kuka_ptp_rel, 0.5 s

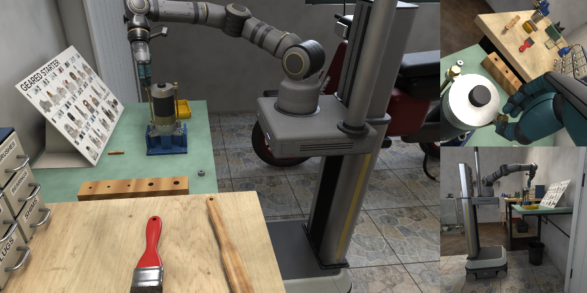R joints 48 70 88 64 -35 86 -75, 537 5 1047, 1 0 -100, -4 100 0, 13, tips 13 25 104, 19 47 103, 5 53 105. Torso joints 578. Base. Camera 406 919 1379, -8 -84 -53, -100 10 0

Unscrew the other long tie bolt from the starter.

PTP_REL {A1 -0.09, A2 -0.05, A3 -0.09, A4 0.79, A5 0.03, A6 -0.73, A7 0.48}
GRIP(9.0)
SET_thumb({thumb_x 0.6, thumb_y 1.0, thumb_z 0.1})
SET_index({index_x 0.8, index_y -4.3, index_z 0.6})
SET_middle({middle_x 0.0, middle_y -7.1, middle_z 0.2})
